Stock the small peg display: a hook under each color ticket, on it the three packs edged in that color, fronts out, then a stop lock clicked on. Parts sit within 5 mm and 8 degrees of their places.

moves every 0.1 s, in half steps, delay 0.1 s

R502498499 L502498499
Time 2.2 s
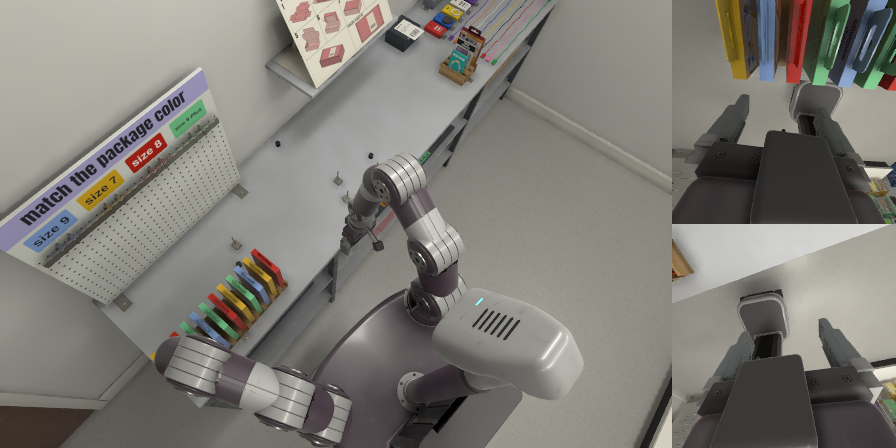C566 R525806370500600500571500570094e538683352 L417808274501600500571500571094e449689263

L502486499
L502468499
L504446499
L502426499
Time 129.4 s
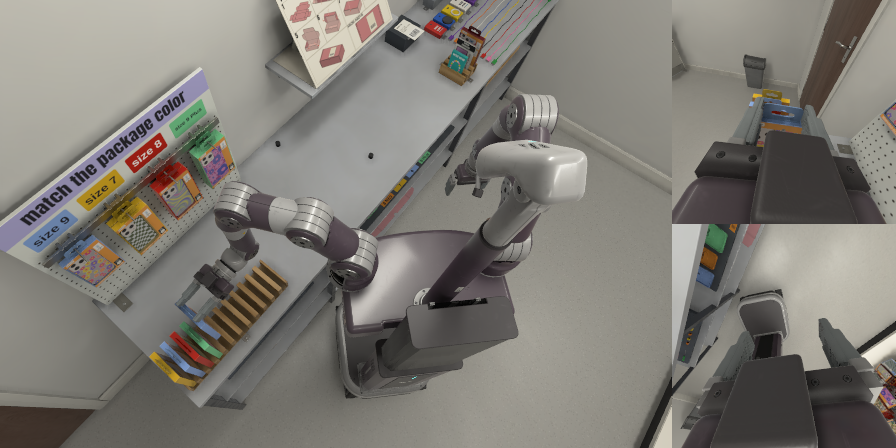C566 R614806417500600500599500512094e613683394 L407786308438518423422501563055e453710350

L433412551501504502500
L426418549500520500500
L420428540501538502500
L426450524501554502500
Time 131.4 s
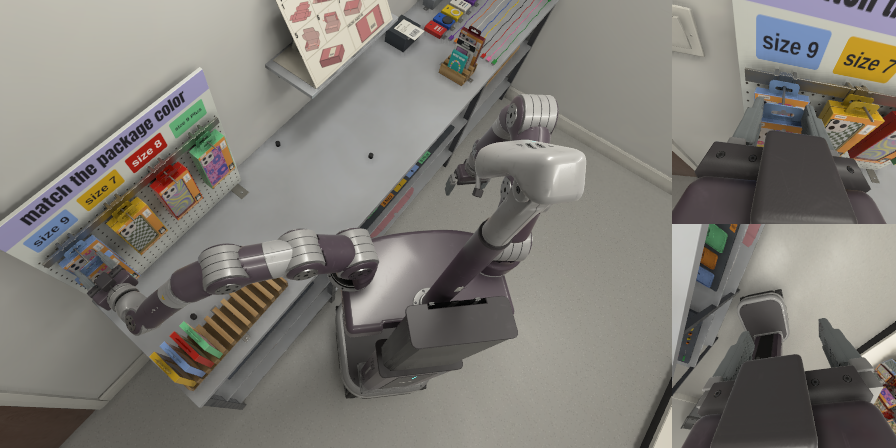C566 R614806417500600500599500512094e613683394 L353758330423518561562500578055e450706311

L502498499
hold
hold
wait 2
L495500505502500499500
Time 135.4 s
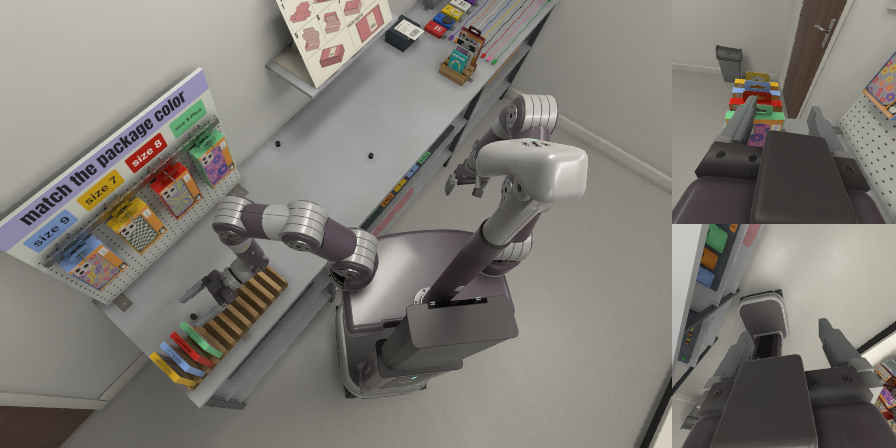C566 R614806417500600500599500512094e613683394 L409801308428519433432499573074e450721347

L506530467498486501500
L497514480
L498504492
hold
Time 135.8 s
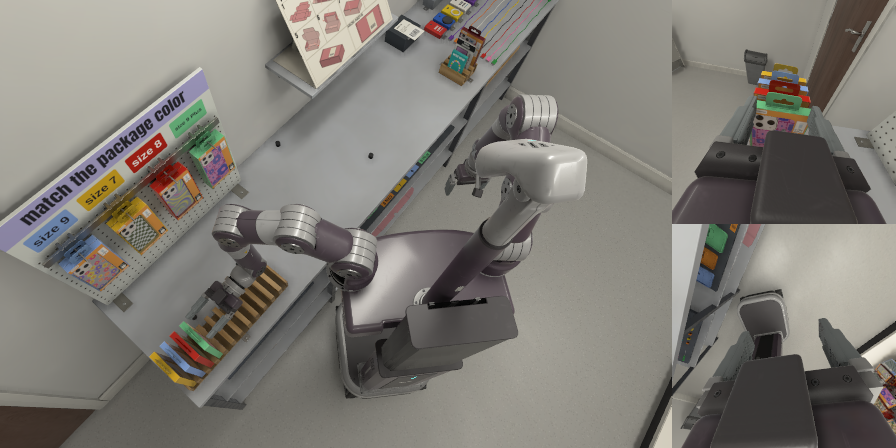C566 R614806417500600500599500512094e613683394 L411809301438518423422501563074e448729346

hold
hold
hold
hold
L492498486
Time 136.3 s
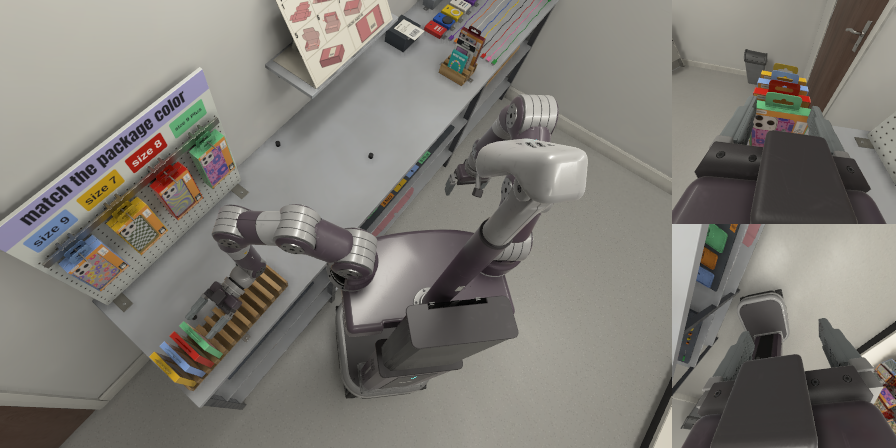C566 R614806417500600500599500512094e613683394 L411809301438518423422501563074e448729346

L482498474
L483498476499500498500
L489498482
L495496491
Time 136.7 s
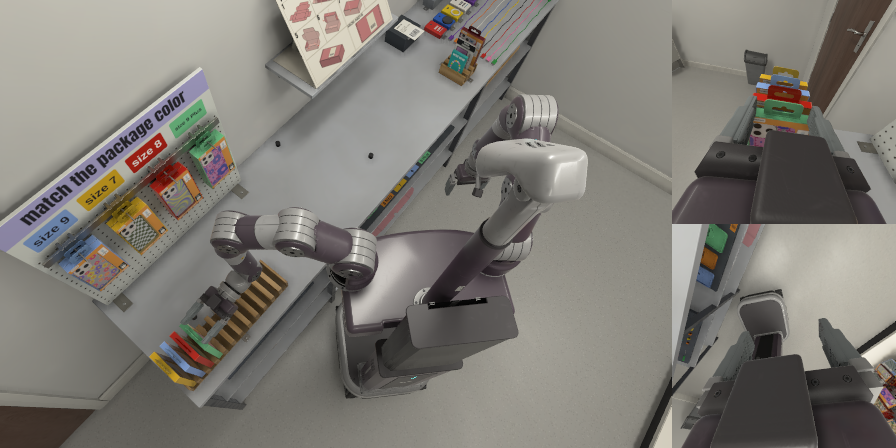C566 R614806417500600500599500512094e613683394 L408809297438518423422501563074e447729342

hold
hold
L502498499501500502479
hold
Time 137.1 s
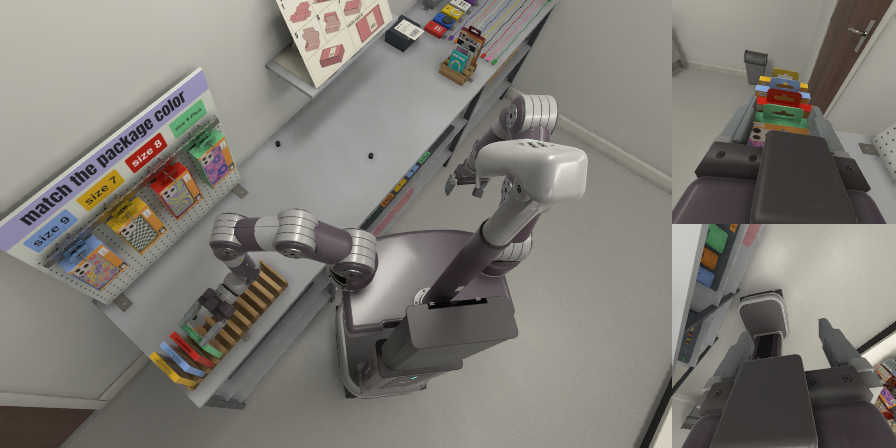C566 R614806417500600500599500512094e613683394 L408809296438518423422502563074e447729340

hold
hold
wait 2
L502478499500500500497
L500452500
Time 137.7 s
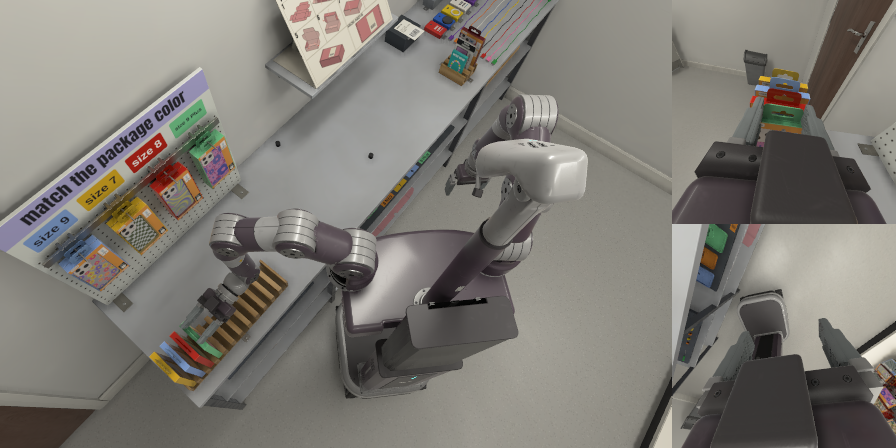C566 R614806417500600500599500512094e613683394 L407809296438518423422501563055e447729340

L493426506
L483406515
L465402530
L447406543
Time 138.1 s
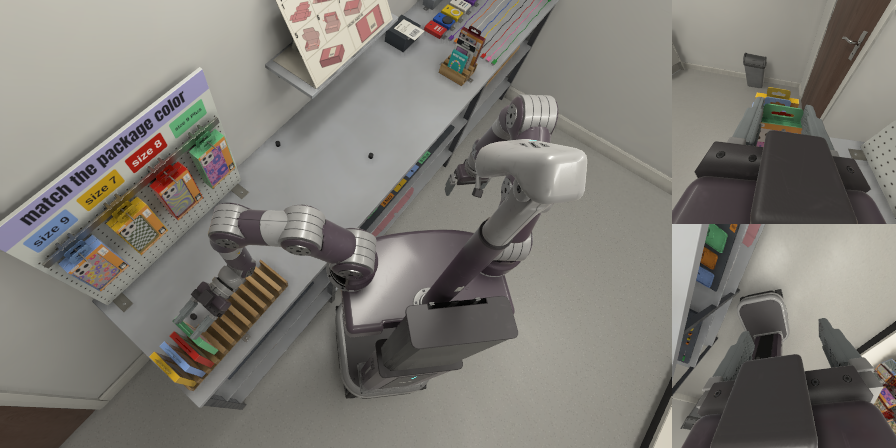C566 R614806417500600500599500512094e613683394 L405794297438518424422501563055e450715341

L437410550
L437412557
L451420573500510500500
L473430590500524500500
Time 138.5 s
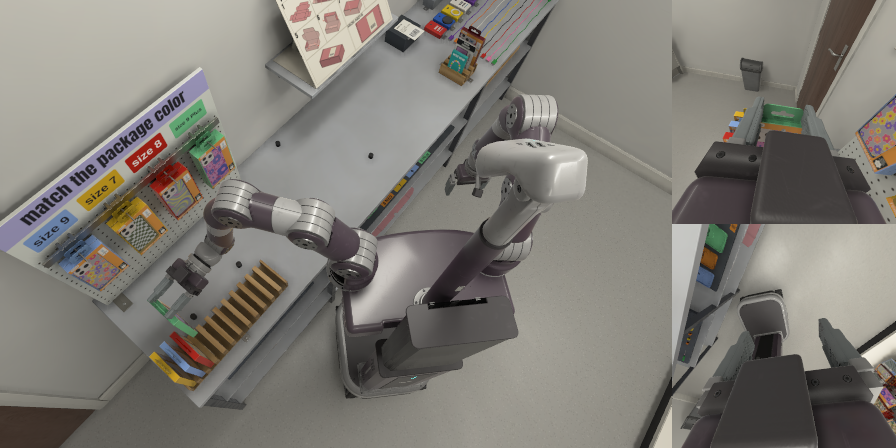C566 R614806417500600500599500512094e613683394 L392775308438518423422501563055e455701347

L505452604501538502500
L533474613501550502500
L546486618500556500500
L548490617500556500500
